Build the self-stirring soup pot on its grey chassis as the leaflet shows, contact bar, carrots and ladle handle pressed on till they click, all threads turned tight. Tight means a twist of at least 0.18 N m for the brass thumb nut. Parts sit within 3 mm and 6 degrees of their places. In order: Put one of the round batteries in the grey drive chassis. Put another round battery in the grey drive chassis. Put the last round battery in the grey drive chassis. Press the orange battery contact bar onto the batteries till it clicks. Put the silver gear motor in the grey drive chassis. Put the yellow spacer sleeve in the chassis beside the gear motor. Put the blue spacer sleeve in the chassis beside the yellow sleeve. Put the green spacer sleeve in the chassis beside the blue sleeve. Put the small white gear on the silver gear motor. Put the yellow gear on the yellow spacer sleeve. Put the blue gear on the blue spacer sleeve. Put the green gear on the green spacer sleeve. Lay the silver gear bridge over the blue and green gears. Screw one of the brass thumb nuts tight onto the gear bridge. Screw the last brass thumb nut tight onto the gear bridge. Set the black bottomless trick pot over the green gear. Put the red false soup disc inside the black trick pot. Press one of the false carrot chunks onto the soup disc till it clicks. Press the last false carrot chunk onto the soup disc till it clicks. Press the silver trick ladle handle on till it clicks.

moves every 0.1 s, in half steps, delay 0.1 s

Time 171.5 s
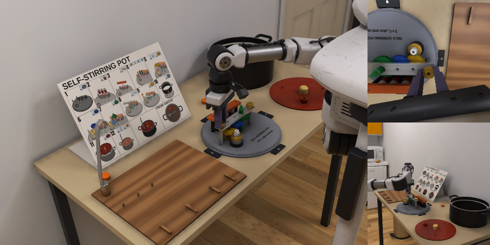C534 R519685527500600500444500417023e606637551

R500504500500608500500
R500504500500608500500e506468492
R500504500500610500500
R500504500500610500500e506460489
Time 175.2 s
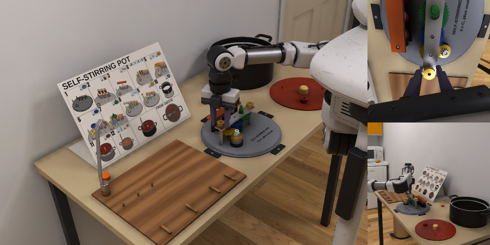C534 R519685527500600500595500467033e606641552

R500500500500382500500e501504501
R500502500501382501500e503484497
R500500500501382501500
R500500500500384500500e496510501
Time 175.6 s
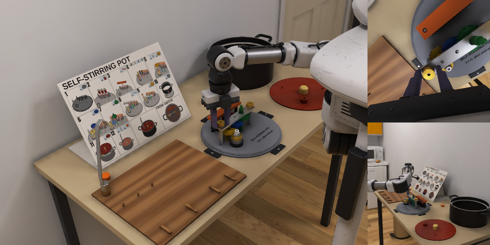C534 R519685527500600500587500549033e606641552

R500500500500384500500e501490499
R501500501500390500500e504488499
R501498501500428500500
hold
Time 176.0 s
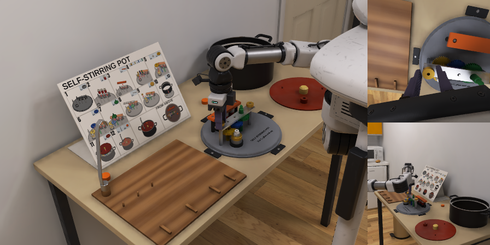C534 R520685527501600500527500596033e606641552

R499500499500496500500
R500500500500500500481
hold
hold
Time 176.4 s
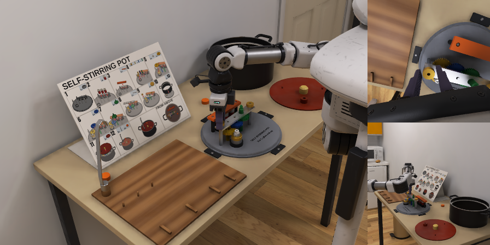C534 R519685527501600500522500597033e605641552

hold
hold
hold
R500500500500508500500
R500500500500546500500
